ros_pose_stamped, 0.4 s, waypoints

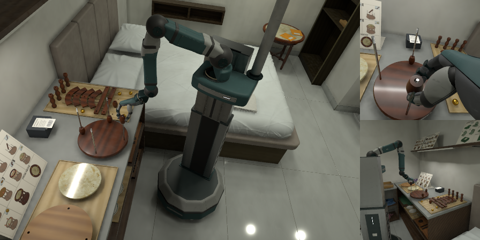R 351 -391 1012, 47 1 -88, 2 -100 0, 28, tips 15 23 124, 24 65 126, 7 67 125. Base. Camera 1148 271 2048, -66 -26 -71, -46 88 11
pose: {position: {x: 0.3511, y: -0.3908, z: 1.0118}, orientation: {x: -0.971, y: -0.008, z: -0.241, w: 0.002}}
gripper: {position: 0.0279}
thumb: {thumb_x: 0.0149, thumb_y: 0.0230, thumb_z: 0.1245}
index: {index_x: 0.0242, index_y: 0.0653, index_z: 0.1260}
middle: {middle_x: 0.0066, middle_y: 0.0665, middle_z: 0.1249}
base: {forward: 0.0000, left: 0.0000, turn_left: 0.000}

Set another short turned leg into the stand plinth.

pose: {position: {x: 0.3501, y: -0.3915, z: 0.9153}, orientation: {x: -0.970, y: -0.005, z: -0.243, w: 0.001}}
gripper: {position: 0.0141}
thumb: {thumb_x: 0.0167, thumb_y: 0.0368, thumb_z: 0.1216}
index: {index_x: 0.0235, index_y: 0.0574, index_z: 0.1236}
middle: {middle_x: 0.0065, middle_y: 0.0617, middle_z: 0.1231}
